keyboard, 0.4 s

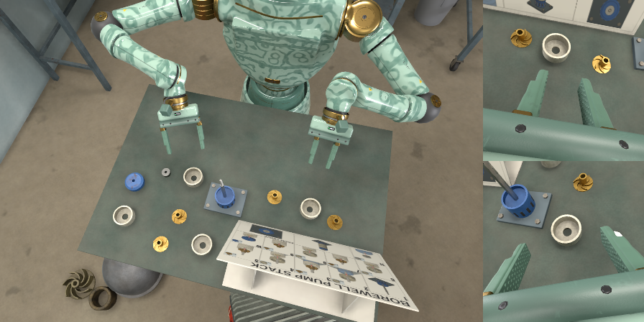R -197 885 432, 11 70 -71, -99 1 -15, 89. L 195 877 376, -23 70 -68, -95 0 32, 39. Base. Camera 1821, -3 92 40, 100 3 0

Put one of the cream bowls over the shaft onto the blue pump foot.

B 12 3 0.0
